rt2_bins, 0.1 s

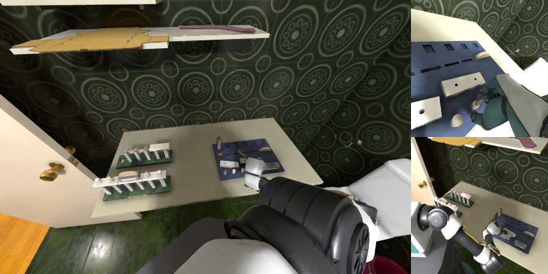R 226 -542 35, 14 0 -99, 1 -100 0, 16, tips 15 25 124, 15 69 125, 6 43 74, -10 40 66, -22 39 60. Base. Head -38 46. Camera 52 -56 764, 55 -43 -72, -62 -79 0

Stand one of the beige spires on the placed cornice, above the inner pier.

0 128 128 128 128 128 128 211 128 128 128 128 128 128 128 128 128 128 128 128 128 128 128 128 128 128 128 128
